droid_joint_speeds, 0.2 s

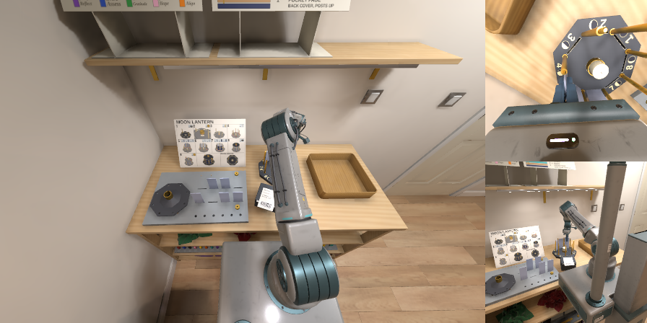R joints -8 65 -39 68 42 60 100, 694 -130 112, 0 0 -100, -71 70 0, 2. Torso joints 603. Base. Head -1 49. Camera 2 149 812, 66 -1 -75, -1 -100 0

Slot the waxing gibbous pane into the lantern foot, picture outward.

[0.02, 0.04, 0.02, -0.02, 0.01, -0.02, 0.00, 1.00, 0.000, 0.000, 0.000, 0.00, 0.00, 0.00]
